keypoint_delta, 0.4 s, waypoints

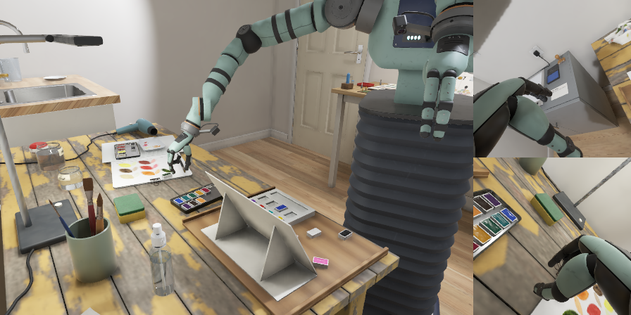R -182 409 921, 0 100 -1, -80 0 -60, 19, tips 13 17 104, 12 62 105, 5 37 63. L 265 120 426, 0 100 0, 48 0 88, 81, tips 13 10 103, 18 -89 104, 3 -89 105. Base. Camera 1209, 0 37 93, 100 1 0

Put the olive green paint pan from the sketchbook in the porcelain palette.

R443508538503500503496500498t500499500i500500500m500500500 L500500500 B500500500
